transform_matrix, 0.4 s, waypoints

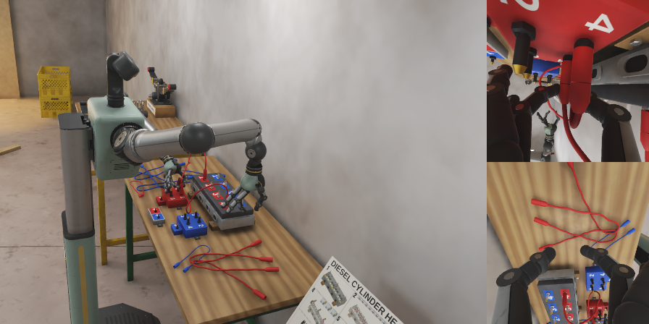R 471 -423 279, 1 -1 -100, -100 3 -1, 33, tips 0 -26 145, 23 102 129, 0 25 146, -23 102 129. L 389 179 97, 20 -82 -54, 97 25 -3, 10, tips 0 12 141, 23 -79 145, 0 -16 146, -23 -78 145. Base. Camera -189 -1624 1026, 42 82 -38, 90 -42 9
right matrix: -0.028 -1.000 0.010 0.471 -1.000 0.028 -0.011 -0.423 0.011 -0.010 -1.000 0.279; gripper: 0.033; thumb: 0.000 -0.026 0.145; index: 0.023 0.102 0.129; middle: 0.000 0.025 0.146; ring: -0.023 0.102 0.129
left matrix: -0.158 0.967 0.199 0.389 0.516 0.253 -0.819 0.179 -0.842 -0.027 -0.539 0.097; gripper: 0.010; thumb: 0.000 0.012 0.141; index: 0.023 -0.079 0.145; middle: 0.000 -0.016 0.146; ring: -0.023 -0.078 0.145
base: 0.000 0.000 0.000

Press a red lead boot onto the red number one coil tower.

right matrix: 0.347 -0.930 0.121 0.501 -0.935 -0.353 -0.034 -0.440 0.075 -0.102 -0.992 0.214; thumb: 0.000 -0.027 0.144; index: 0.023 0.102 0.130
left matrix: -0.158 0.966 0.205 0.383 0.516 0.258 -0.817 0.212 -0.842 -0.023 -0.539 0.117; gripper: 0.035; thumb: 0.000 0.029 0.146; index: 0.023 -0.100 0.131; middle: 0.000 -0.027 0.147; ring: -0.023 -0.100 0.131
